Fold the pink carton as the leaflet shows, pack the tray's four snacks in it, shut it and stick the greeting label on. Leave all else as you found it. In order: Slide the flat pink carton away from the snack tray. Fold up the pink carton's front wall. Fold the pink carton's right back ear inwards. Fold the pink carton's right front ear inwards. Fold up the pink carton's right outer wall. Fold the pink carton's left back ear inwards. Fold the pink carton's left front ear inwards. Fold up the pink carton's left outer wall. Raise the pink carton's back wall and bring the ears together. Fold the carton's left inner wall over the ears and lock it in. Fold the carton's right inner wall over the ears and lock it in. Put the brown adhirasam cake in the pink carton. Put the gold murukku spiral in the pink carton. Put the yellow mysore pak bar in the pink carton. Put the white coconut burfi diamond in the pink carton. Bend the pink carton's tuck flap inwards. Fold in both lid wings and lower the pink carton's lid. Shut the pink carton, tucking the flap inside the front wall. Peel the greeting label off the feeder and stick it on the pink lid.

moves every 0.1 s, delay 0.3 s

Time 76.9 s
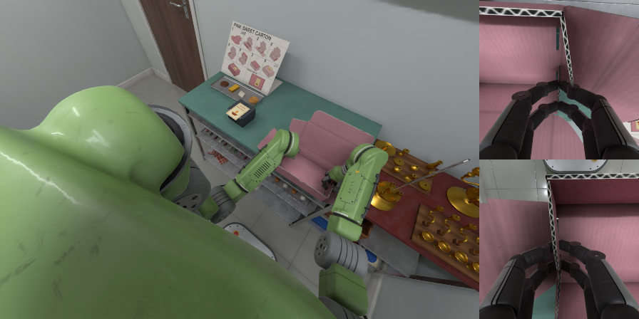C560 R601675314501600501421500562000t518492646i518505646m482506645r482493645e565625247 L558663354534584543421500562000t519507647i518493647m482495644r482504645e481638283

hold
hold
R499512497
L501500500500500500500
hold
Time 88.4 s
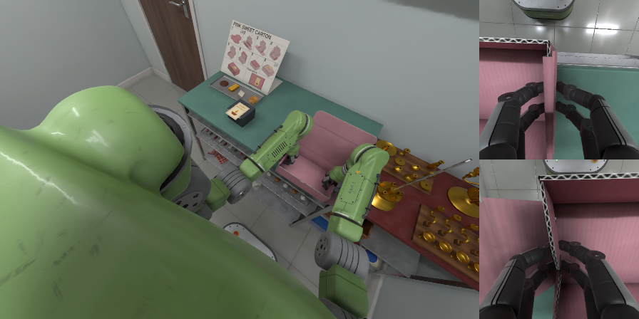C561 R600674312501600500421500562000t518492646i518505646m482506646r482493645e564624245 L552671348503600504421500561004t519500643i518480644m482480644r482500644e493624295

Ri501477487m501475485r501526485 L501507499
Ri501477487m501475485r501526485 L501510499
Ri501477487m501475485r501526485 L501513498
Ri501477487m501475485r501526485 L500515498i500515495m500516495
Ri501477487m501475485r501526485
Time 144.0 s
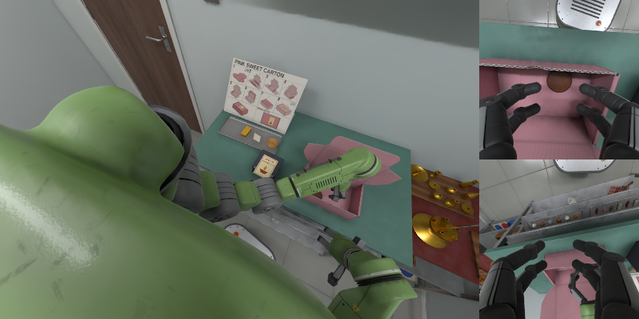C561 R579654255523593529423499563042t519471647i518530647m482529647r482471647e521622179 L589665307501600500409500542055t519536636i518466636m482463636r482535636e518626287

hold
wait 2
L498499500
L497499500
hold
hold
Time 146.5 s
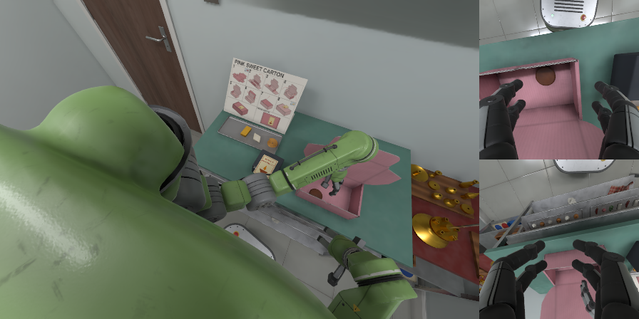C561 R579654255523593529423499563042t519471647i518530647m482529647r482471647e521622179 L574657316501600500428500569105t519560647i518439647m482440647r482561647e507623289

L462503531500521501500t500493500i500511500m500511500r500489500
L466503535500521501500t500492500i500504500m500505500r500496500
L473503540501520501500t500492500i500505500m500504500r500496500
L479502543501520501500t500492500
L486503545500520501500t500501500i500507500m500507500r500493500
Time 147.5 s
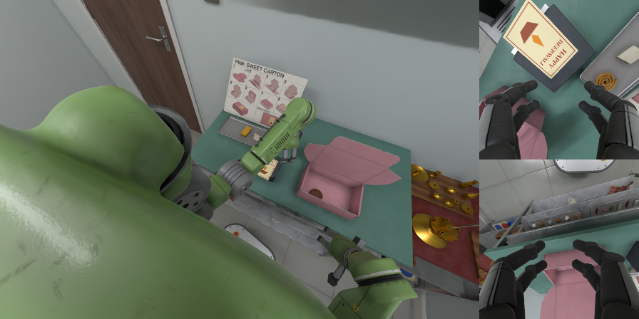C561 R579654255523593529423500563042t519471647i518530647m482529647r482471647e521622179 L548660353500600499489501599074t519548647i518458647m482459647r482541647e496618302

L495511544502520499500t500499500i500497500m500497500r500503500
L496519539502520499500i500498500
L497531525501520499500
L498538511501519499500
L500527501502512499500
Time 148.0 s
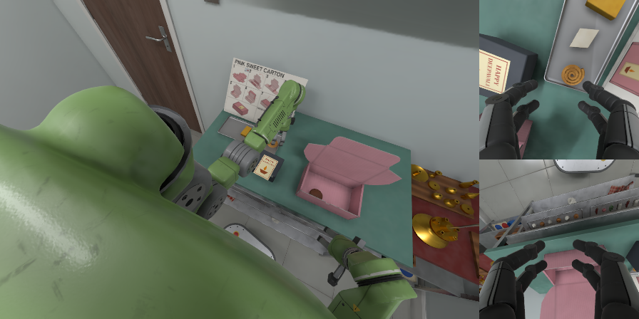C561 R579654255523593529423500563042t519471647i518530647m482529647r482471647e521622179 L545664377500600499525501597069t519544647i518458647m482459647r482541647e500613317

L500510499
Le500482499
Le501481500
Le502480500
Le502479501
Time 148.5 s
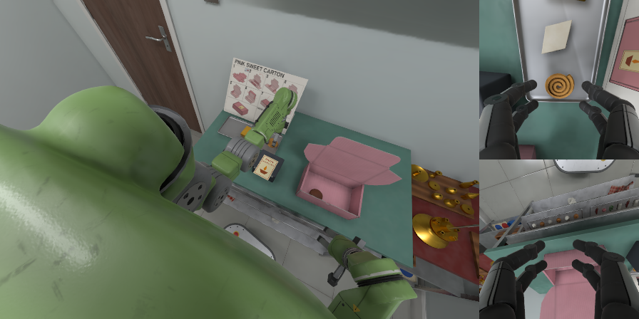C561 R579654255523593529423500563042t519471647i518530647m482529647r482471647e521622179 L544676382500600500545500589070t519543647i518457647m482457647r482543647e500616318

L501500499
hold
hold
Le502479501
Le502479501
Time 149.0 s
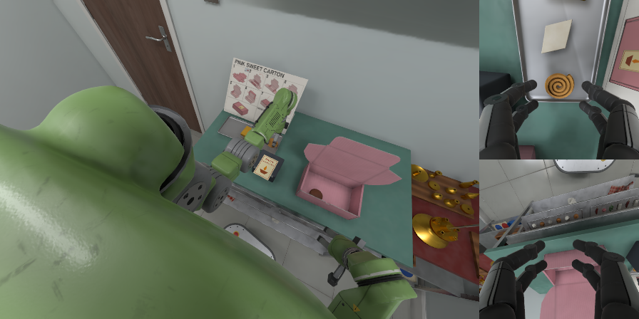C561 R579654255523593529423500563042t519471647i518530647m482529647r482471647e521622179 L545676381500600500545499589070t519543647i518457647m482457647r482543647e500616318

Le502479501
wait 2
L500508500
L500517501
L499520501
L499517500500500500500
L499513499
L500509499
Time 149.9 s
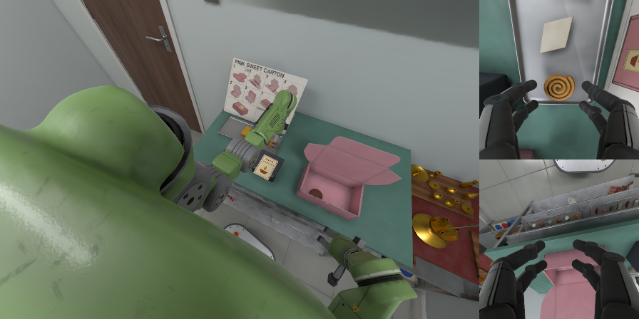C561 R579654255523593529423500563042t519471647i518530647m482529647r482471647e521622179 L545680382500600500545500589070t519543647i518457647m482457647r482543647e500617319

L500505499
hold
hold
Lt500497500i500503500m500503500r500497500
Lt500492500i500508500m500508500r500492500
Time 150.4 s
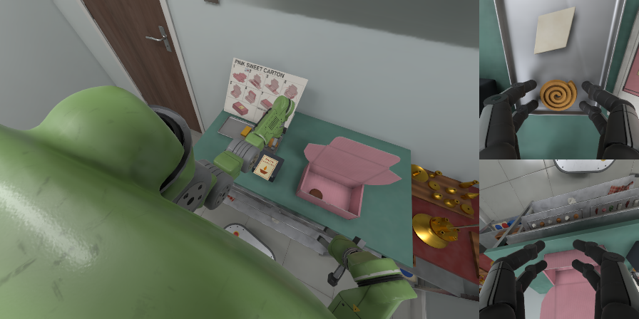C561 R579654255523593529423500563042t519471647i518530647m482529647r482471647e521622179 L545686382500600500545500589070t519543647i518457647m482457647r482543647e501618319

Lt500488500i500512500m500512500r500488500
Lt500488500i500512500m500512500r500488500
L499501499i500512500m500512500r500488500
Lt500498499i500502499m500503499r500499499
Lt500495498i500507498m500508498r500495498
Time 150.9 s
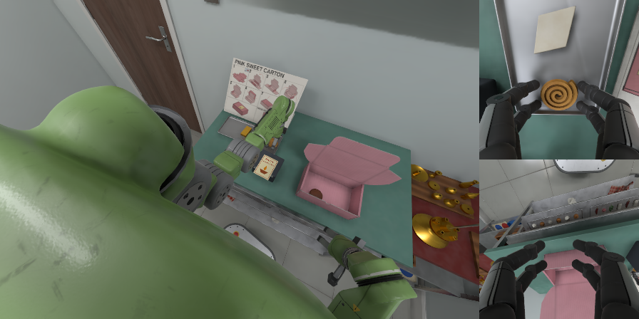C561 R579654255523593529423500563042t519471647i518530647m482529647r482471647e521622179 L545686382500600500545500589051t519532647i518465647m482466647r482533647e501618319

Lt500491497i500512497m500513497r500489497
Lt500490497i500513497m500514497r500487497
Li500512498r500488498
Li500512498
hold
hold
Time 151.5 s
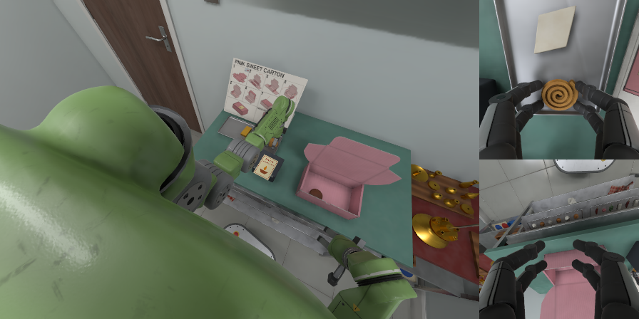C561 R579654255523593529423500563042t519471647i518530647m482529647r482471647e521622179 L545686382500600500545500589048t519531646i518467646m482467646r482532646e501618319

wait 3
L499496499
L499492499
L500485500
L500479499
L500471499
L499466498
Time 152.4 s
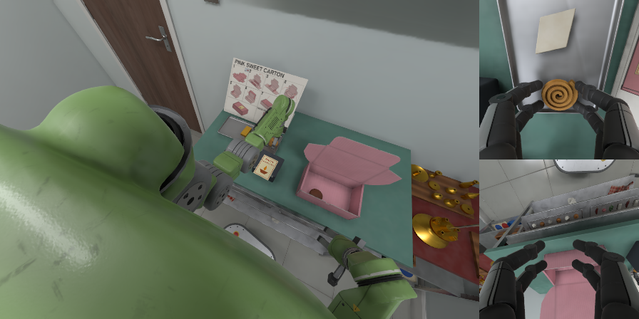C561 R579654255523593529423500563042t519471647i518530647m482529647r482471647e521622178 L545683382500600500545500589048t519531646i518467646m482467646r482532646e500618319

L500459491
L501458482500499501500
L503469470500493501500
L504483461500487500500
L504493457500483500500
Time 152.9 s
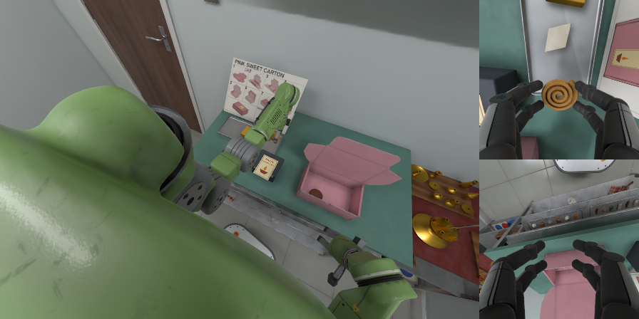C561 R579654255523593529423500563042t519471647i518530647m482529647r482471647e521622178 L545665378500600501545499589048t519531646i518467646m482467646r482532646e500614316

L504496457500481501500
L504498457500480501500
L504498457500480500500
L504498457500480500500
L505498457500480499500e493505477
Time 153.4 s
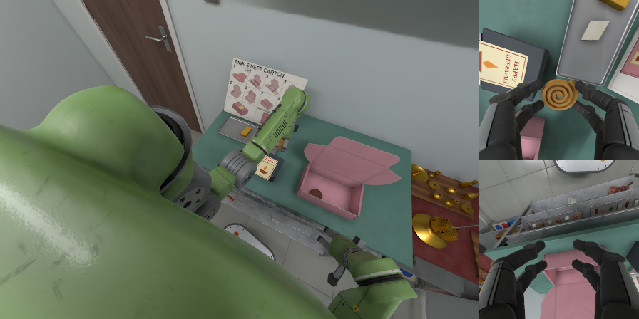C561 R579654255523593529423500563042t519471647i518530647m482529647r482471647e521622179 L548660356500600503514497599048t519531646i518467646m482467646r482532646e496618303

Re501503501 L509498458500480499500e494502479
L514498460500481499500e499499483
L521498464500481499500e506498488
L527498468500481499500e512498493
L532499474500481499500e517496497
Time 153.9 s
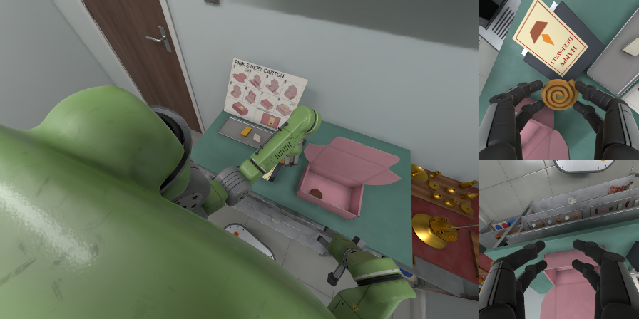C561 R579654255523593529423499563042t519471647i518530647m482529647r482471647e521623179 L552659337500600505482495598048t519531646i518467646m482467646r482532646e493621291

L536498480500481498500e522494500
Re500499500 L538497484500481498500e526496502
L539498484500480497500
L539497485501480497500
L538497485501481497500
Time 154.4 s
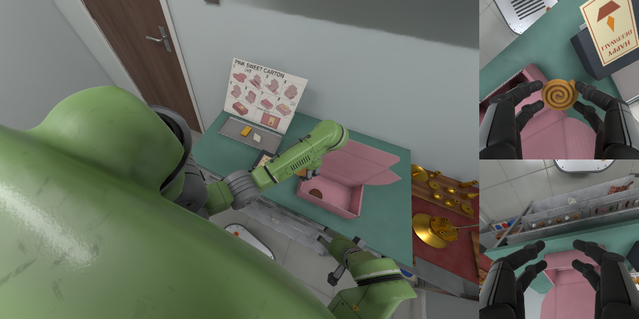C561 R579653255523593529423500563042t519471647i518530647m482529647r482471647e521622179 L569658325500600506450495586048t519531646i518467646m482467646r482532646e502619290

L538497485500481497500
L538498486500481496500
L539498486500481496500
L539499486500482496500
L542503488500487497500
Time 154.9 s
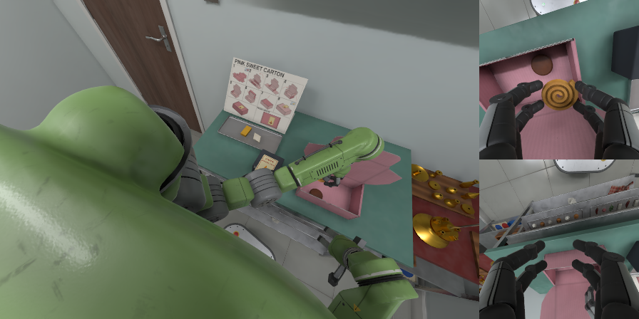C561 R579653255523593529423500563042t519471647i518530647m482529647r482471647e521622179 L589657317502600507423497563048t519531646i518467646m482467646r482532646e518617290

L543511492500492498500
L535525502500496498500
L523537511
L511539511
L503535506
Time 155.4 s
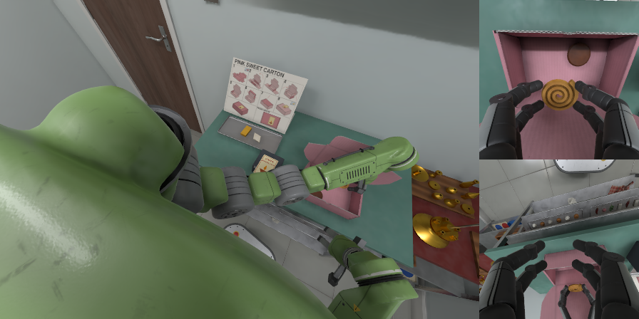C561 R579653255523593529423500563042t519471647i518530647m482529647r482471647e521622179 L610662313502600508411498545048t519531646i518467646m482467646r482532646e534608290

L499532502
L498531501
L498523501
L498515501
L499508501
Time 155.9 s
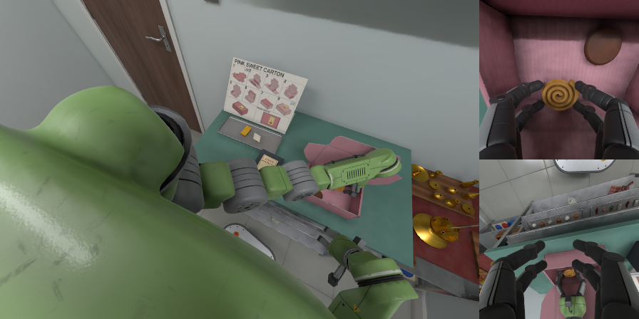C561 R579653255523593529423500563042t519471647i518530647m482529647r482471647e521622179 L613680315503600508411499545048t519531646i518467646m482467646r482532646e538607291

L499504501t499494499i501509499m501510498r501492499
Lt500498500i500503500m500503500r500497500
Lt500501500i500499500m500499500r500501500
Lt500501500m500499500r500501500
Lt500502500i500498500m500498500r500502500
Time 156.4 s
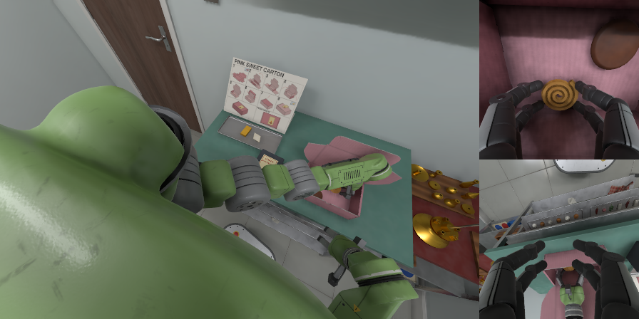C561 R579653255523593529423499563042t519471647i518530647m482529647r482471647e521622179 L613685315504600508411500545049t519532646i518467646m482467646r482532646e538607291

Lt500502500i500498500m500498500r500502500
Lt500506500i500494500m500494500r500506500
Lt500507500i500492501r500507500
Lt500505500i500491501m500496500r500505500
Li500493501r500502500
Li500494500
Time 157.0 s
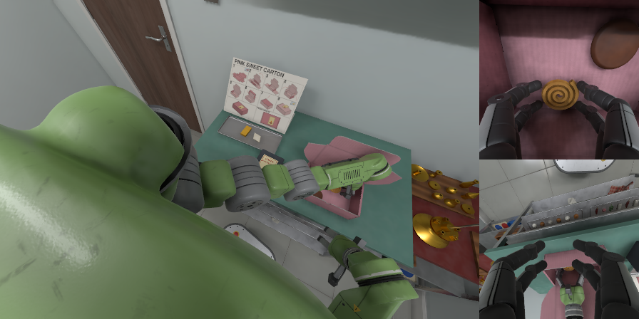C561 R579653255523593529423499563042t519471647i518530647m482529647r482471647e521622179 L613685315504600508411500546057t519537646i518463646m482463646r482537646e538607292

hold
hold
hold
L498489500i500499500
L498477500
L499471500i500503500
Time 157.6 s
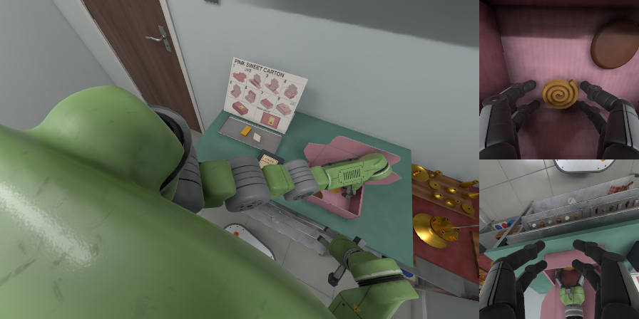C561 R579653255523593529423499563042t519471647i518530647m482529647r482471647e521622179 L613685315504600507411500546068t519540646i518456646m482460646r482540646e538607292

L498469499t500497500m500503500r500497500
L494460493t500495500i500505500m500505500r500495500
L487452488500501501500i500505500
L473457492499501501500i500505500
L458469501499501501500i500505500
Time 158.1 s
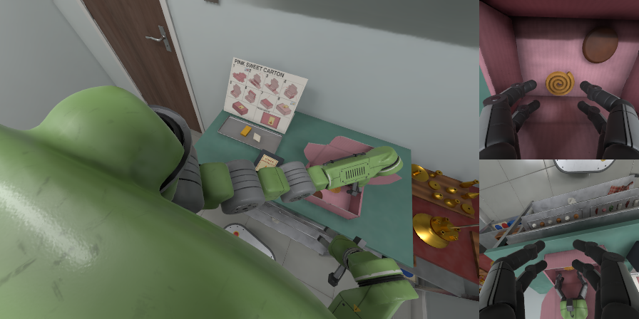C561 R579653255523593529423499563042t519471647i518530647m482529647r482471647e521622179 L613670314504600508411500546064t519538646i518458646m482462646r482538646e535609290

L448484511t500498500i500503500m500503500r500497500
L445494517499501502500t500494499i500507499m500509499r500491499
L443500520t500499500i500501500m500501500r500498500
L444502520499501502500t500501500i500501500m500498500r500502500
L444503521499501502500
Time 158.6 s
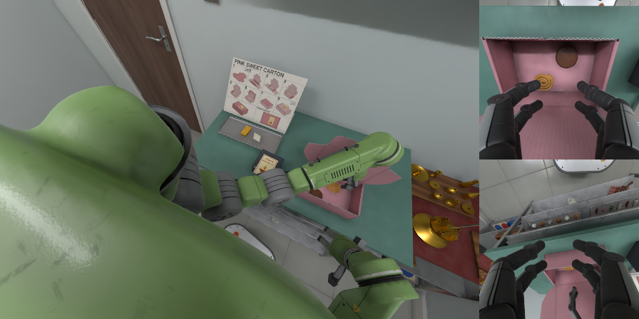C561 R579653255523593529423499563042t519471647i518530647m482529647r482471647e521622179 L592656316505600507412501547053t519534646i518464646m482467646r482533646e520619290

L444503521499501503500
L444503522
L446503525499501502500
L450503531
L454502537499501502500
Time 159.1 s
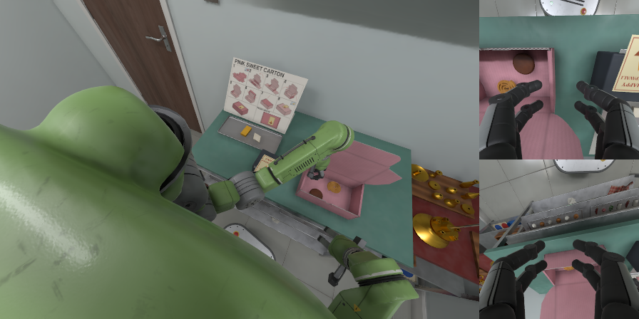C561 R579653255523593529423499563042t519471647i518530647m482529647r482471647e521622179 L561657328503600505413501549053t519534646i518465646m482465646r482535646e499624290

L459503542
L464503546500501502500
L467503550500501502500
L469502551500501501500
L469501550500501501500
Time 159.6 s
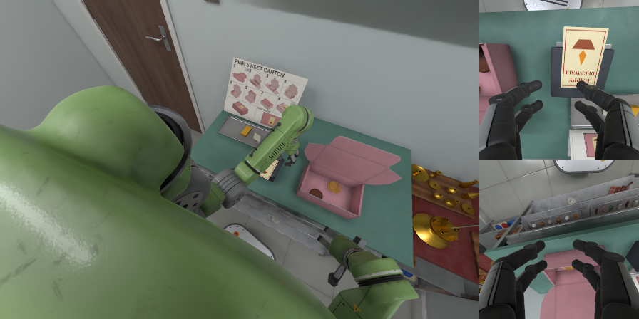C561 R579653255523593529423499563042t519471647i518530647m482529647r482471647e521622179 L542659346502600503414501550053t519534646i518465646m482465646r482535646e489624294

L469501550500501501500
L469501550500501501500
L469502550
L469502550501501501500
L469502550501501501500
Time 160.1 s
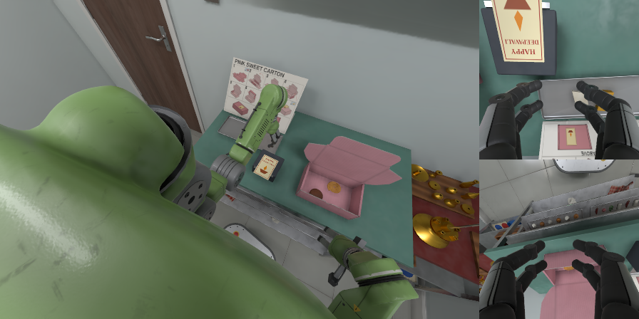C561 R579653255523593529423500563042t519471647i518530647m482529647r482471647e521622179 L526660371501600501415500552053t519534646i518465646m482465646r482535646e488621308

L470506549500501500500
L472513546500501500500
L479529533
L488540518501501501500
L495531506
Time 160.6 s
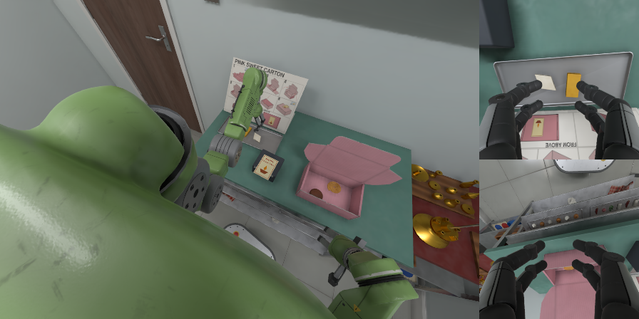C561 R579653255523593529423500563042t519471647i518530647m482529647r482471647e521622179 L510664399500600499416501554053t519534646i518465646m482465646r482535646e486615326

L500512501
hold
Le499486496
Le499485497
hold
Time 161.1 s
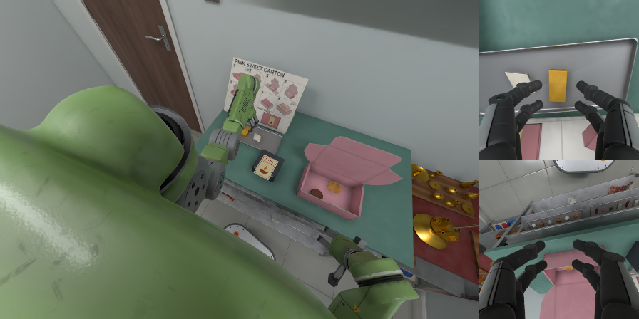C561 R579653255523593529423500563042t519471647i518530647m482529647r482471647e521622179 L508675402499600499416500554053t519534646i518465646m482465646r482535646e485617328

L500504498
L501512497500501500500
L501518497
L501517498
L500515499
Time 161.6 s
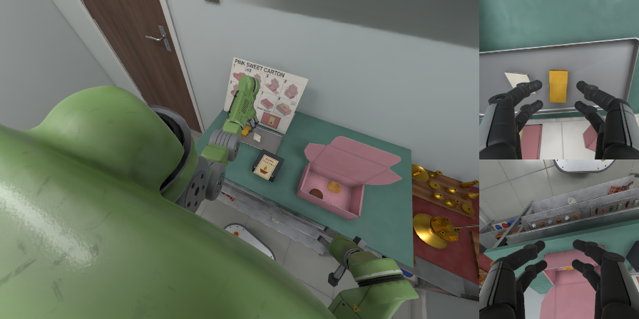C561 R579653255523593529423500563042t519471647i518530647m482529647r482471647e521622179 L508677401499600499416500555053t519534646i518465646m482465646r482535646e486618328

L500512499
L500507499501500499500
hold
hold
hold
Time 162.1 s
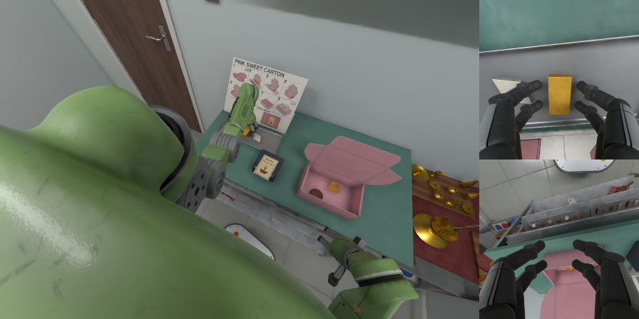C561 R579653255523593529423500563042t519471647i518530647m482529647r482471647e521622179 L508685401500600500417500555053t519534646i518465646m482465646r482535646e485620328

Lt500495500i500505500m500505500r500495500
Lt500489500i500511500m500511500r500489500
Lt500489500i500512500m500512500r500488500
Lt500489500i500511500m500511500r500488500
Lt500499500i500501500m500501500r500499500
Lt500497499i500505499m500504499r500495499
